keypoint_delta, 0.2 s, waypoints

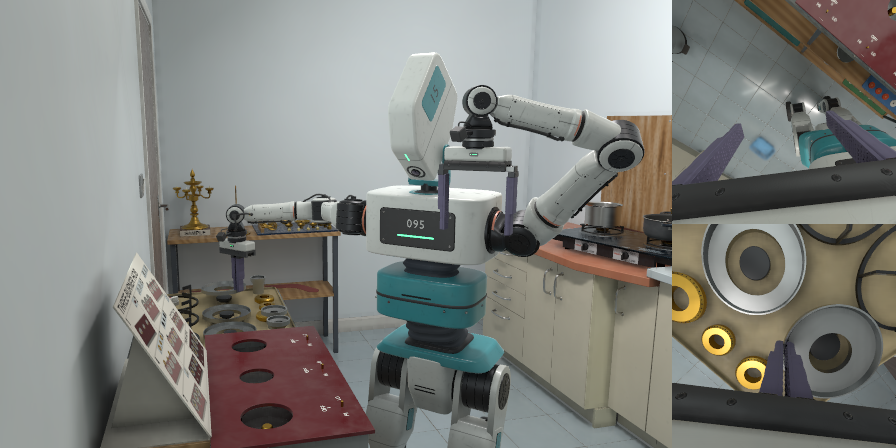R -340 571 1964, 0 100 0, -81 0 59, 4. L 293 223 1218, 0 100 -1, -85 1 53, 128. Base. Camera 638, 0 18 98, 100 1 0

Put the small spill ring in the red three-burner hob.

R520490450498500505502500495 L500500499499499502499502502 B500500500
